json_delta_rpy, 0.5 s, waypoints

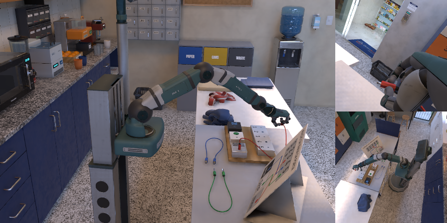R 767 338 106, 23 28 -93, 94 18 29, 1, tips 18 34 106, 20 56 109, 6 45 62. Base. Camera 380 -1381 855, -13 92 -38, 99 14 1

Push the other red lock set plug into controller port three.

{"arm": {"position": {"x": -32.7, "y": -21.1, "z": 19.2}, "rotation": {"roll": -26.9, "pitch": -10.0, "yaw": 22.3}, "grip": 0.00, "thumb": {"thumb_x": 0.9, "thumb_y": 9.2, "thumb_z": -5.0}, "index": {"index_x": 0.8, "index_y": -10.1, "index_z": -6.2}, "middle": {"middle_x": 0.0, "middle_y": -0.2, "middle_z": -0.1}}}
